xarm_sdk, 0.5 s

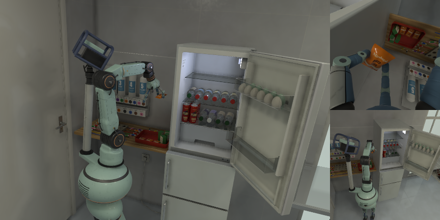R 402 19 473, 53 0 -85, -10 99 -6, 96, tips 0 -45 147, 97 56 127, -8 6 147. Base. Camera -852 -1154 925, 72 63 -31, 67 -74 7
arm.set_servo_cartesian([401.6, 18.9, 472.5, -175.6, 31.5, -172.0])
arm.set_gripper_position(572)
arm.move_thumb(0.0, -45.5, 147.0)
arm.move_index(97.1, 56.1, 127.1)
arm.move_middle(-7.8, 5.9, 147.0)
base.move(0.0, 0.0, 0.0)

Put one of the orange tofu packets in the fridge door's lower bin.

arm.set_servo_cartesian([400.4, 17.5, 473.0, -175.7, 31.6, -172.1])
arm.set_gripper_position(555)
arm.move_thumb(0.0, -43.1, 146.8)
arm.move_index(97.6, 56.4, 126.5)
arm.move_middle(-6.7, 3.1, 146.2)
base.move(-69.8, -66.3, 0.6)
